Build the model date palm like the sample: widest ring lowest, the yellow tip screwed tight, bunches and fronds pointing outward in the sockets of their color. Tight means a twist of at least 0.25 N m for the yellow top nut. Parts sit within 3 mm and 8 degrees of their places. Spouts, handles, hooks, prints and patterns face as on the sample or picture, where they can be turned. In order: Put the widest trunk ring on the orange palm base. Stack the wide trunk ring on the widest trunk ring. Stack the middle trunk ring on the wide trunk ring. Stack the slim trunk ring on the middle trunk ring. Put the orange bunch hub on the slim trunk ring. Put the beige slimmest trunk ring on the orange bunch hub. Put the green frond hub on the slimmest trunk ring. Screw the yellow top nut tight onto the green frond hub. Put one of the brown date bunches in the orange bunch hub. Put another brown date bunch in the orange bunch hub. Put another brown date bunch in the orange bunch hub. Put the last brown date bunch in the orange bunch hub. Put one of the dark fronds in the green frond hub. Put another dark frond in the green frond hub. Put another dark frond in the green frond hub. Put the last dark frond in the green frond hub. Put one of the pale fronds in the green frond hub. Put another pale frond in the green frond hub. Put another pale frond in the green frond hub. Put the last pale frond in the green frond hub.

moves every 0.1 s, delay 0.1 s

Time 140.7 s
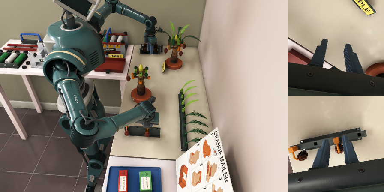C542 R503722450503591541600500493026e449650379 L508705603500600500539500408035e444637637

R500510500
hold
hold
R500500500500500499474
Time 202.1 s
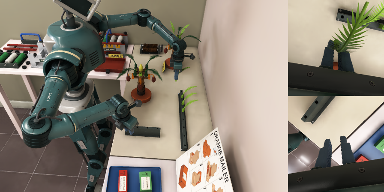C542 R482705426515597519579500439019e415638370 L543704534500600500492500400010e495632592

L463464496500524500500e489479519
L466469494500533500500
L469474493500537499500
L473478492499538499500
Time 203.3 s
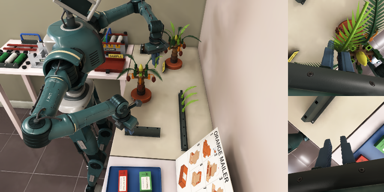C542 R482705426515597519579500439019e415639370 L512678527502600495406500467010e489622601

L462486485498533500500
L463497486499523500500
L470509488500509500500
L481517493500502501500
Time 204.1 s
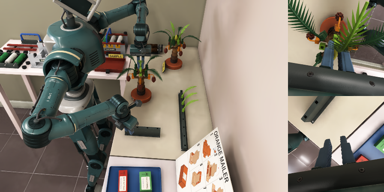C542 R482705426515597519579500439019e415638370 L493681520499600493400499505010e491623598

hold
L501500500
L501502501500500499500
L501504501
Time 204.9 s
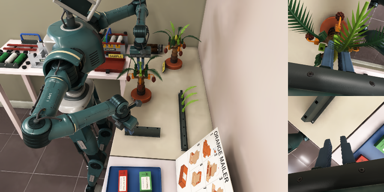C542 R482705426515597519579500439019e415638370 L493683521500600493400500505010e491624599

L500505500
L500506500
L500506500
L500506500
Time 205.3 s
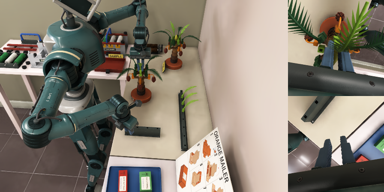C542 R482705426515597519579500439019e415638370 L493685520500600493400500505010e491626599

L500506500
L500506500
L500506500
L500506500
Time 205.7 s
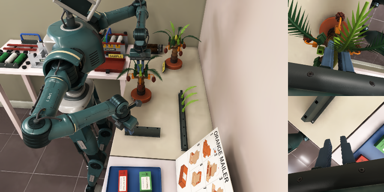C542 R482705426515597519579500439019e415638370 L493687520500600493400500505010e492626599

L501507500500501500500
hold
hold
L500504500
L500501500500500500510
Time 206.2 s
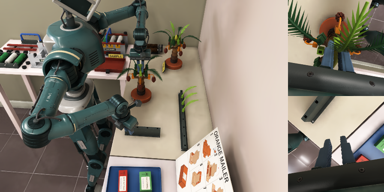C542 R482705426515597519579500439019e415638370 L493687520500600492400500506010e492627599

L500501500500500500509e500497499
hold
L500499500
L500498500
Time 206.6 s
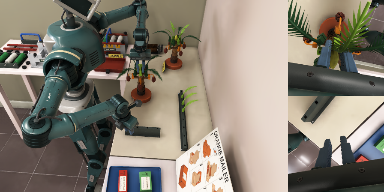C542 R482705426515597519579500439019e415638370 L493687520500600492400500506019e492626599

L500491501
L500484501
L500478501
L500475501
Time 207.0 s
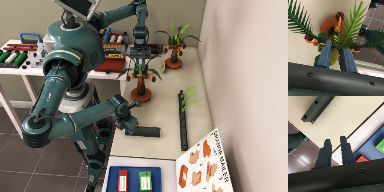C542 R482705426515597519579500439019e415638370 L493682521500600492400500506019e491623599

L501478501
L501482501500500500507
L504477502500499500500
L507471503500498500500e495486501
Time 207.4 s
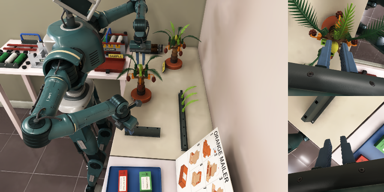C542 R482705426515597519579500439019e415638370 L493673521500600492400501506019e489619600

L511474505501495500500e494485503
L515482507501492500500
L517492507500491501500
L519500505500490500500
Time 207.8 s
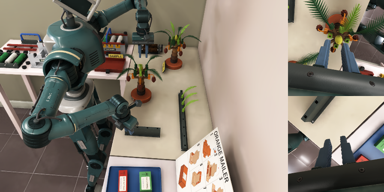C542 R482705426515597519579500439019e415638370 L499663523501600493400500497026e487615601

L527511502501484500500
L536520500502477500500
L541528497502470500500
L543532495501465500500e512509482
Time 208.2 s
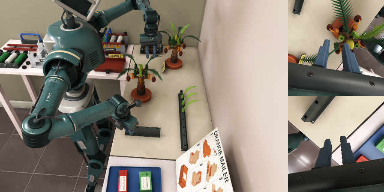C542 R482705426515597519579500439019e415638370 L512669524502600495405500470026e490618597

L542534494501462501500e512510480
L540534494501462501500e513513477
L539535493501462500500e513515475
L539536492501462500500e512516473
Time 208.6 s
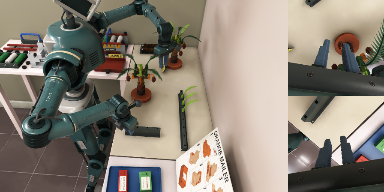C542 R482705426515597519579500439019e415638370 L529683522502600498435500424026e496624588

L539538492501464501500
L538539492500468501500
L535542492500474500500
L532544493500481500500
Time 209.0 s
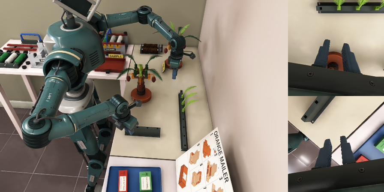C542 R482705426515597519579500439019e415639370 L546699519500600500480500402026e500634574

L526545494500490500500
L519544495e500526472
L510535497
L504523498
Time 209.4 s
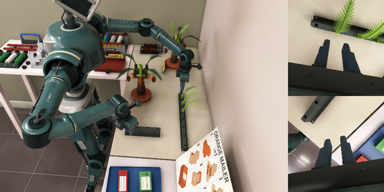C542 R482704426515597519579500439019e415638370 L556718517499600501493501400026e501645562

L501512499
hold
hold
hold
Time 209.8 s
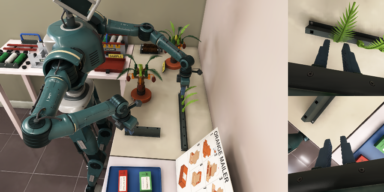C542 R482705426515597519579500439019e415638370 L557722516500600500493500400026e501647561

L500507500
L500514500
L500518500
L500516500
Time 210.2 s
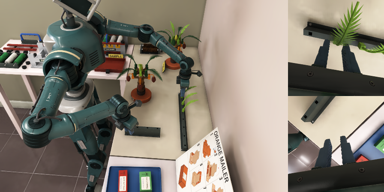C542 R482705426515597519579500439019e415638370 L557727516500600500493500400026e500650560

L500510500
L500504500
hold
L500500500499500500474
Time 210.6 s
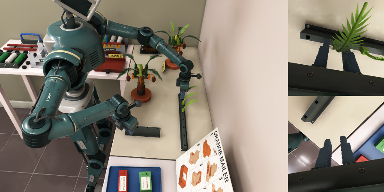C542 R482705426515597519579500439019e415638370 L557730516500600500493500400026e500652559

hold
hold
hold
hold
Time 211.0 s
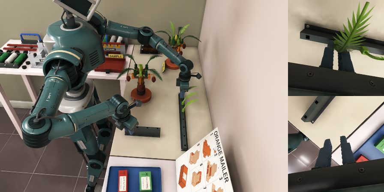C542 R482705426515597519579500439019e415638370 L557730516500600499493499400010e500652560

hold
L500492500
L500483500
L495475502
L488470505e503475523
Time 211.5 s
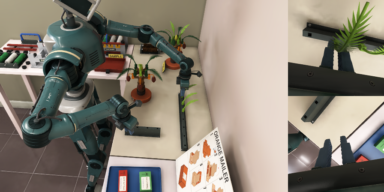C542 R482705426515597519579500439019e415638370 L556724517500600500493500400010e501648563

L479463509e501468533
L471459511e498470538
L466457511e494472538
L465458511500501500500e492473534
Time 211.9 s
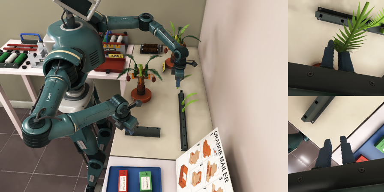C542 R482705426515597519579500439019e415638370 L544707521501600499492500400010e500635578

L465461510501510500500e490475530
L466464510501522500500e490478525
L470470508500531500500e490484522
L474475506500536500500e491488518
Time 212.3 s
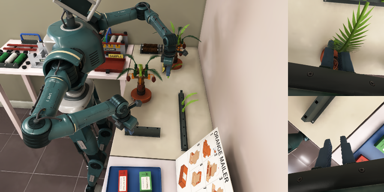C542 R482705426515597519579500439019e415638370 L530691525502600500465500406010e495625590

L476479506500538500500e492491515
L478481505500538500500
L480483504500537500500
L481485504500535500500
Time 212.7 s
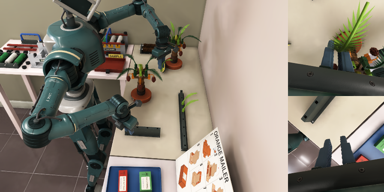C542 R482705426515597519579500439019e415638370 L520683527502600498421500439010e492622597

L485488503500529500500
L488491502499523500500
L491493502499518501500
L492494502500516500500e497496503
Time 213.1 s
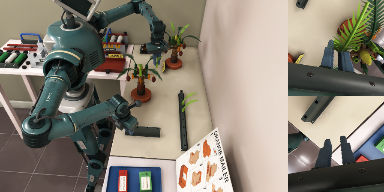C542 R482705426515597519579500439019e415638370 L515679528501600496404500472010e490622600

L490493502500519500500e496495505
L487491502500524500500
L484489503500530500500
L481487503499535500500
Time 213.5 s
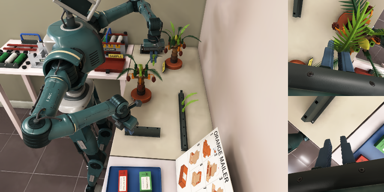C542 R482705426515597519579500439019e415638370 L509675529500600496400501507010e488621603

L479487503499537501500
L479488503499538501500e495497506
L478488503500538501500
L476489503500538501500
